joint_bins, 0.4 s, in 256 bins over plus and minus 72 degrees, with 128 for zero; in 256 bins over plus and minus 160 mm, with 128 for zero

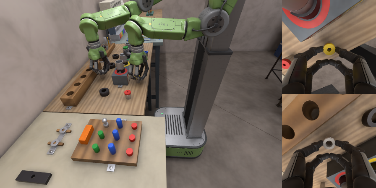R joints -39 30 33 22 148 103 -48, 511 155 911, 0 0 -100, -57 -82 0, 26, tips 19 -21 146, 18 21 146, -18 6 141, -18 -6 141. L joints -1 -60 62 93 39 -117 95, 288 198 900, 0 0 -100, -56 -83 0, 25, tips 18 21 146, 18 -20 145, -18 -6 140, -18 6 141. Torso joints 824. Base. Camera 191 821 1304, 12 -76 -64, -99 -10 -7

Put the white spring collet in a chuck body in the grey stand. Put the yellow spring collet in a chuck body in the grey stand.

134 91 166 144 116 152 109 23 128 128 128 128 128 128 128 128 128 128 128 128 121 139 121 140 144 102 151 21 128 127 128 128 129 128 128 128 129 128 129 129 133 128 128 128
